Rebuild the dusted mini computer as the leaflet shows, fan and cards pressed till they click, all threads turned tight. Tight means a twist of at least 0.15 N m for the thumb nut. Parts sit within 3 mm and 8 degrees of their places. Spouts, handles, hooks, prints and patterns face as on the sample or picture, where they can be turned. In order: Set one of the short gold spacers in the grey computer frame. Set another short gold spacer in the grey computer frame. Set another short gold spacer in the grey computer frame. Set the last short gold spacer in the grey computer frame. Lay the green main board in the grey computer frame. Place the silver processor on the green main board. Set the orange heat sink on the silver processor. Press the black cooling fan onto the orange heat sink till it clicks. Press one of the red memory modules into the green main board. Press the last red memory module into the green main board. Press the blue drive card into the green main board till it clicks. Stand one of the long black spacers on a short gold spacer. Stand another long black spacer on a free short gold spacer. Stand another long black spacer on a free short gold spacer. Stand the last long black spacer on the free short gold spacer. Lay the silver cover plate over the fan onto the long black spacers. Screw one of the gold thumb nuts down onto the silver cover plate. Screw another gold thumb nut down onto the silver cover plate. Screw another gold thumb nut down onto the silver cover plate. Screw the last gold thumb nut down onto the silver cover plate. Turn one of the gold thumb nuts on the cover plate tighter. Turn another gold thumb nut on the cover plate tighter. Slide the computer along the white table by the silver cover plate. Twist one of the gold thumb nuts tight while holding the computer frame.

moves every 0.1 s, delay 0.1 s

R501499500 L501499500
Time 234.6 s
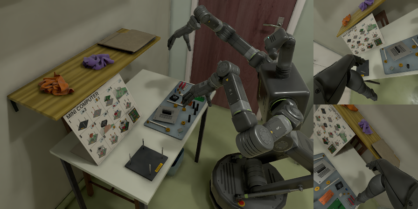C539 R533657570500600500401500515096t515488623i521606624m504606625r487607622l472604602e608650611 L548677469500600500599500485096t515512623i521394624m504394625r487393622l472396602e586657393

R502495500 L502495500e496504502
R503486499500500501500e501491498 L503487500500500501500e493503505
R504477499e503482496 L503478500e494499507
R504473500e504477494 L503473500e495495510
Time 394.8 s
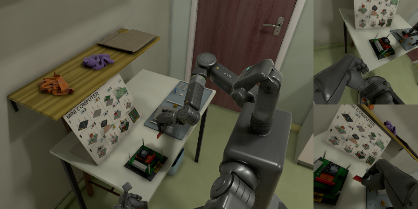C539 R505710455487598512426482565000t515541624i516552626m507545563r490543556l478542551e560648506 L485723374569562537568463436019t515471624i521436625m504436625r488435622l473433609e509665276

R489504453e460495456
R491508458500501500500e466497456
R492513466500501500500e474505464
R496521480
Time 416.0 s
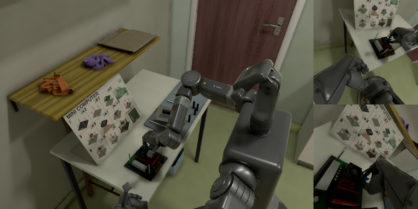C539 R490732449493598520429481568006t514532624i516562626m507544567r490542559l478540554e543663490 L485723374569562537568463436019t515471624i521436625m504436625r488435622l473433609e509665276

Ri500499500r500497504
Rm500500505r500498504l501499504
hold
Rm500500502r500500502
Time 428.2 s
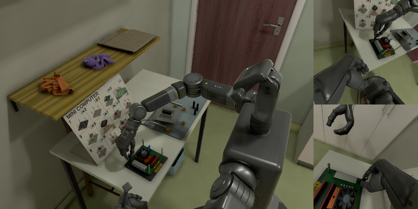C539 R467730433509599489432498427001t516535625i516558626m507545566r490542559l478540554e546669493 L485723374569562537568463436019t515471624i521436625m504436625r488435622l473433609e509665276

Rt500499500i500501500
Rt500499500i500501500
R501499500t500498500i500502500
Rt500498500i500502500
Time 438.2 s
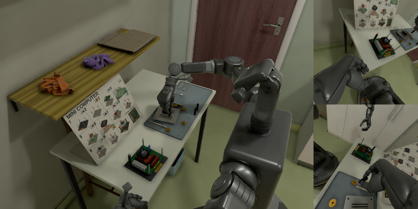C539 R515711494512599492442500418001t515535624i516559625m507544566r490541559l478541554e599660523 L485723374569562537568463436019t515471624i521436625m504436625r488435622l473433609e509665276

R464490460e461494491
R465491460500499501500e459493488
R466492461500499501500e461494486
R467493462500499500500e460496483
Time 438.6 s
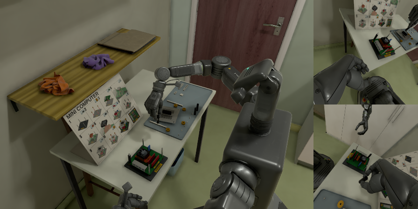C539 R500707476512599492444501417001t515535624i516559625m507544566r490541559l478541554e582658519 L485723374569562537568463436019t515471624i521436625m504436625r488435622l473433609e509665276

R469496464500499500500e463498482
R471500466500499501500e466499481
R475505471500499501500e471502482
R484510481
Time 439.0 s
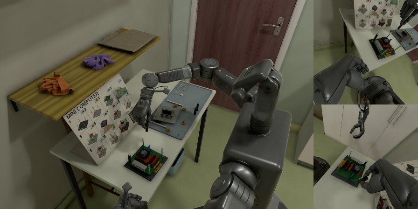C539 R486706461513599493445501416001t515535624i516559625m507544566r490541559l478541554e565657511 L485723374569562537568463436019t515471624i521436625m504436625r488435622l473433609e509665276

R493514491
R498512497
R501508500
R501503501
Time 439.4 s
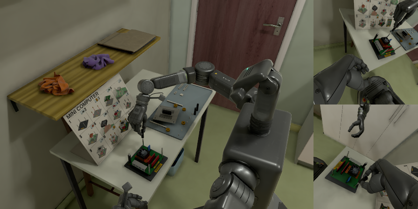C539 R482712457512599493446501416001t515535624i516559625m507544566r490541559l478541554e560660507 L485723374569562537568463436019t515471624i521436625m504436625r488435622l473433609e509665276

hold
R501499500
hold
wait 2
R503499501
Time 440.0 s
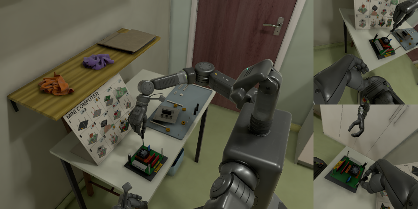C539 R482712457512599493446501416001t515535624i516559625m507544566r490541559l478541554e560660508 L485723374569562537568463436019t515471624i521436625m504436625r488435622l473433609e509665276

R503499502
hold
hold
hold
R501501500
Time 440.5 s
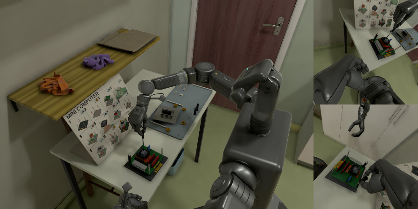C539 R483712457512599493446501416001t515535624i516559625m507544566r490541559l478541554e560661508 L485723374569562537568463436019t515471624i521436625m504436625r488435622l473433609e509665276

R501503500499499499500
R501504500
R501503500500500500500
R501503500
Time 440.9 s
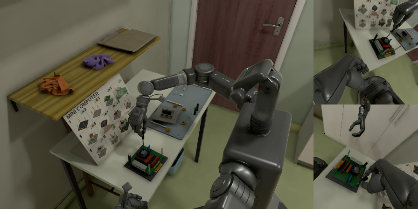C539 R482714457513599492446500416001t515535624i516559625m507544566r490541559l478541554e560662507 L485723374569562537568463436019t515471624i521436625m504436625r488435622l473433609e509665276

R501503500
R501502501
hold
hold
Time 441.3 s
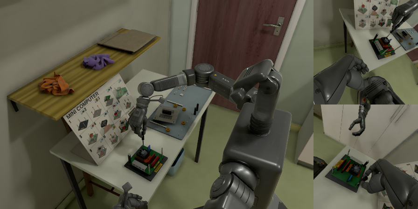C539 R482715457513599492446501416001t515535624i516559625m507544566r490541559l478541554e560662507 L485723374569562537568463436019t515471624i521436625m504436625r488435622l473433609e509665276

Rt501506498i500496499r500501500
R502500500
R501505500
R501512500
R501519500e500507499
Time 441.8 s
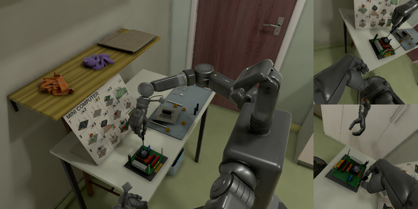C539 R482716457513599492446501416001t516536624i516559625m507544566r490542559l478541554e560663507 L485723374569562537568463436019t515471624i521436625m504436625r488435622l473433609e509665276

R502523500t500504499i501494498
R501522500
R501519500
R501514500
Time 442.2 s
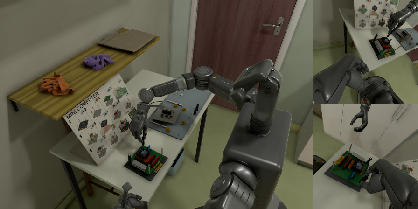C539 R482727457513599492446501416001t516535624i516559625m507544566r490542559l478541554e559668507 L485723374569562537568463436019t515471624i521436625m504436625r488435622l473433609e509665276

R501509500t500504499i501496499
R501504501t500501500i500499500
Rt500499500i500501500
Rt500499500i500501500
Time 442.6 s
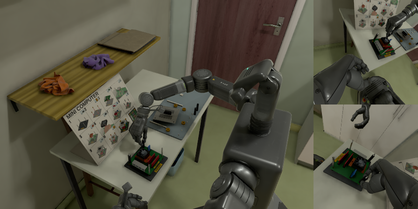C539 R482730457513599492446501416002t516535624i516559625m507544566r490542559l478541554e559670506 L485723374569562537568463436019t515471624i521436625m504436625r488435622l473433609e509665276

Rt500498500i500502500
R501499500t500498500i499503500
Rt500498500
Rt500498500m500500502r500500502l500500502
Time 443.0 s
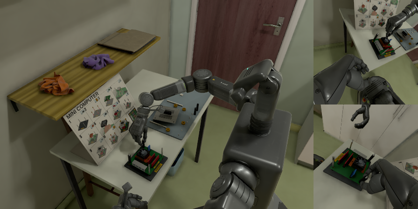C539 R482730457513599492446501416005t516533624i516561625m507544566r490542559l478541554e559670506 L485723374569562537568463436019t515471624i521436625m504436625r488435622l473433609e509665276

Rt500498500i500501500
Ri500501500m500500502
Rm500500502r500500502l500500502
Rm500500502
Rm500500502r500500502
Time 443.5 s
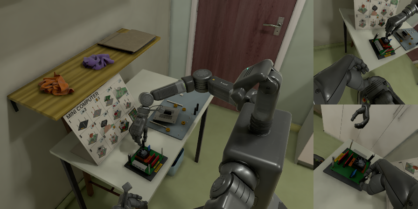C539 R482730457513599492446501416008t516530624i515564625m507544569r490542562l478541557e559670506 L485723374569562537568463436019t515471624i521436625m504436625r488435622l473433609e509665276

Rm500500502r500500502l500500501
Rm500500502
R502498501m500500502
R502490501m499500502r500499501l501499501
R502481501m499500502
R504474502m500500502r500499501e503485504
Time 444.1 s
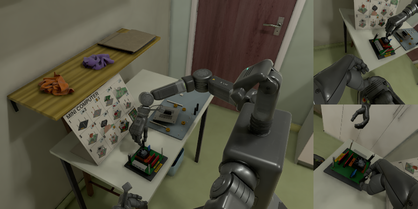C539 R483729457513599492446501416008t516530624i515564625m507544572r490542564l478540558e559669507 L485723374569562537568463436019t515471624i521436625m504436625r488435622l473433609e509665276

R508472506500499500500t500498500i500501500r500499501l500499501e506483506
R518475516500496500500m500500501e514487511
R529480526500494500500e526492517
R537487533499492500500e532496519
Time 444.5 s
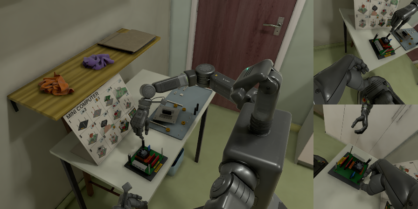C539 R488718462513599493449501414010t515529624i515565625m506543574r490540566l478539560e566663512 L485723374569562537568463436019t515471624i521436625m504436625r488435622l473433609e509665276

R540491536499491500500e534498518
R541496536500491500500e534500516
R541499537500491500500e534501514
R542500537500490499500e535501512
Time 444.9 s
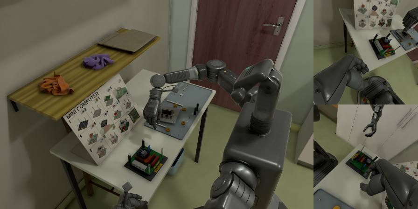C539 R502715475513599494459500409011t515528624i515565625m506543574r490540566l478539560e578662518 L485723374569562537568463436019t515471624i521436625m504436625r488435622l473433609e509665276

R541500536500490499500e532501509
R541501537500491500500e533501508
R541502538500491500500e532500506
R541502536500491499500e529500505
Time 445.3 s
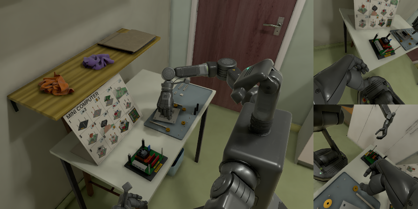C539 R522715493513599496474500404011t515528624i515565625m506543574r490540566l478539560e596663523 L485723374569562537568463436019t515471624i521436625m504436625r488435622l473433609e509665276

R541501537500491499500e529499503
R540503536500491500500e527500502
R539503536500491500500
R538505534500491499500
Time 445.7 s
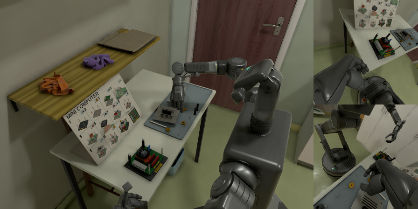C539 R537716507513599498485500401011t515528624i515565625m506543574r490540566l478539560e606662524 L485723374569563537568463436019t515471624i521436625m504436625r488435622l473433609e509664276

R537506533501491500500
R534510530501492500500
R529513527500494499500
R520516518500496499500
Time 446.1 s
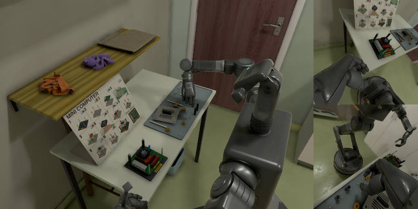C539 R553719521513599500498500400011t515528624i515565625m506543574r490540566l478539560e615663523 L485723374569563537568463436019t515471624i521436625m504436625r488435622l473433609e509665276

R510518509500497500500
R504515503
R501509500
R500503500
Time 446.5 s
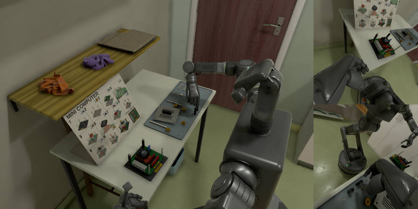C539 R559726527514599500503499400011t515528624i515565625m506543574r490540566l478539560e616665523 L485723374569563537568463436019t515471624i521436625m504436625r488435622l473433609e509665276

hold
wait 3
R499499499
R498500498
hold
